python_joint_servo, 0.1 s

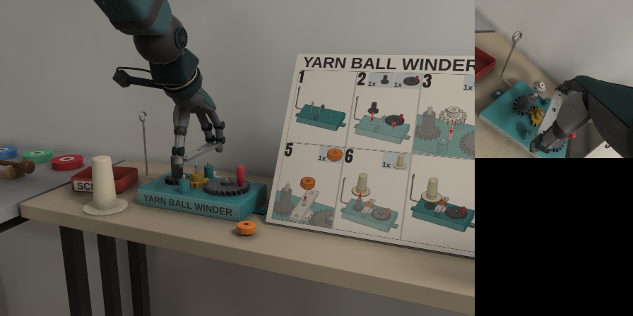R joints 14 29 102 12 0, 652 -128 834, 1 0 -100, 97 -23 1, 96, tips 15 -14 121, 21 110 122, 4 108 124. Torso joints 479. Base. Camera -150 -388 1062, 94 22 -27, 22 -97 -2
arm.servo_j([0.238, 0.510, 1.775, 0.204, -0.003])
arm.gripper.move(0.096)
arm.move_thumb(0.015, -0.014, 0.121)
arm.move_index(0.021, 0.110, 0.122)
arm.move_middle(0.004, 0.108, 0.124)
torso.move(0.479)
base.move(0.000, 0.000, 0.000)

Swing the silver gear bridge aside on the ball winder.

arm.servo_j([0.270, 0.519, 1.776, 0.194, -0.007])
arm.gripper.move(0.093)
arm.move_thumb(0.015, -0.007, 0.123)
arm.move_index(0.021, 0.101, 0.125)
arm.move_middle(0.004, 0.105, 0.124)
